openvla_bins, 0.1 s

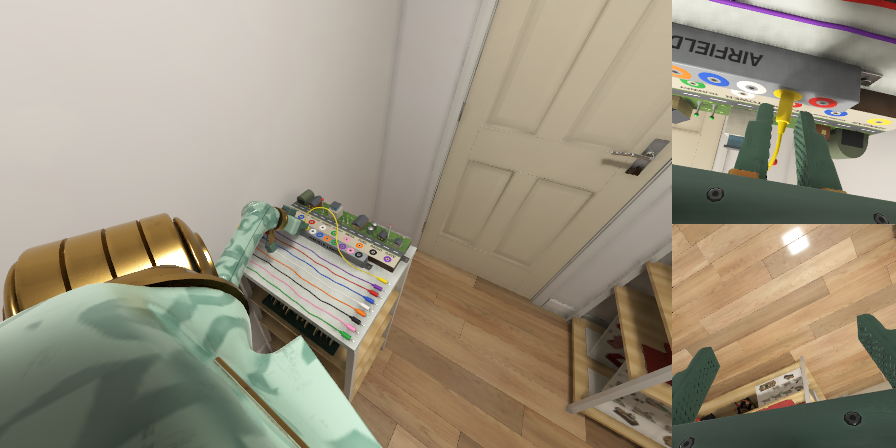R 449 301 -35, 0 74 67, -64 -51 57, 110. L -116 1 829, 42 11 90, -82 -39 43, 18. Base. Head 50 42. Camera 621, 0 -74 -67

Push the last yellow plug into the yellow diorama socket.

128 128 128 128 128 128 255 128 129 116 115 122 120 43 128 128 128 128 128
